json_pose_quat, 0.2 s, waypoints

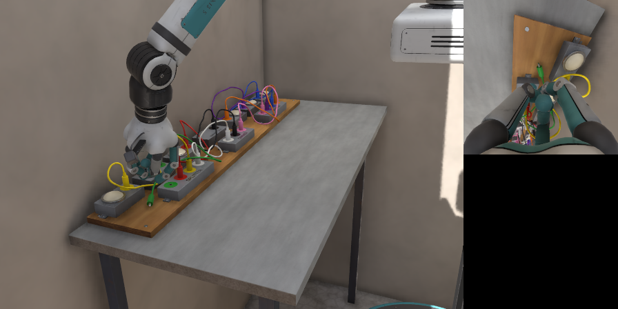R 602 401 87, 24 -14 -96, 72 -63 27, 22, tips 0 20 115, -3 5 131, 10 13 146, 15 -15 89, -16 -5 147. Base. Camera 78 1074 473, 41 -83 -38, -91 -42 -5
{"arm": {"position": [0.602, 0.401, 0.087], "rotation": [0.114, 0.899, 0.413, 0.084], "gripper": 0.022, "thumb": [0.000, 0.020, 0.115], "index": [-0.003, 0.005, 0.131], "middle": [0.010, 0.013, 0.146], "ring": [0.015, -0.015, 0.089], "little": [-0.016, -0.005, 0.147]}, "base": [0.000, 0.000, 0.000]}

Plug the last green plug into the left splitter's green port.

{"arm": {"position": [0.608, 0.399, 0.053], "rotation": [0.157, 0.873, 0.454, 0.082], "gripper": 0.027, "thumb": [0.000, 0.026, 0.106], "index": [-0.015, 0.004, 0.119], "middle": [0.009, 0.013, 0.147], "ring": [0.012, -0.017, 0.093]}}
